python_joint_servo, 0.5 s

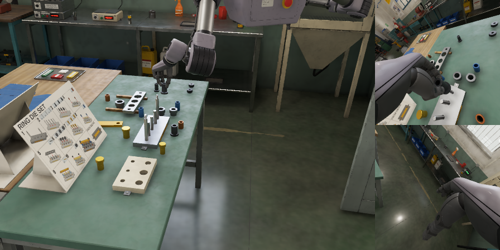R joints -13 69 127 43 -62 40, 449 -425 376, 0 0 -100, 100 0 0, 96, tips 15 -12 123, 26 105 124, 5 106 125, -16 106 122, -40 102 103. L joints -52 21 135 -14 -53 48, 217 353 208, 0 -1 -100, -93 -37 0, 17, tips 14 -30 124, 22 -62 126, 5 -62 125, -12 -42 56, -28 -40 51. Torso joints 673. Base. Camera -1314 820 869, 82 -31 -48, -35 -94 2
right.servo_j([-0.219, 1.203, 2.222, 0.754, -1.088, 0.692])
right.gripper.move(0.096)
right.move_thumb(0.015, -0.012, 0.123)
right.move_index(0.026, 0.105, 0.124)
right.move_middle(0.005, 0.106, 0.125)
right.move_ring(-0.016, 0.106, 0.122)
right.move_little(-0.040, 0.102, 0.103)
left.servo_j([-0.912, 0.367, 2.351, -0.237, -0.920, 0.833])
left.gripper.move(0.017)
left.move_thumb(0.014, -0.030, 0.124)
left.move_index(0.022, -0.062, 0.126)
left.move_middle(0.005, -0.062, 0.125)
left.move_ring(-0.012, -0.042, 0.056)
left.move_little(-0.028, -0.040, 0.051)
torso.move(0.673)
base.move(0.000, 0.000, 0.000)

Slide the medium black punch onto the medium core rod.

right.servo_j([-0.219, 1.202, 2.222, 0.752, -1.090, 0.691])
left.servo_j([-1.068, 0.533, 2.292, -0.436, -0.995, 1.461])
left.gripper.move(0.002)
left.move_thumb(0.019, -0.058, 0.113)
left.move_index(0.021, -0.045, 0.120)
left.move_middle(0.005, -0.049, 0.119)
left.move_little(-0.027, -0.039, 0.052)
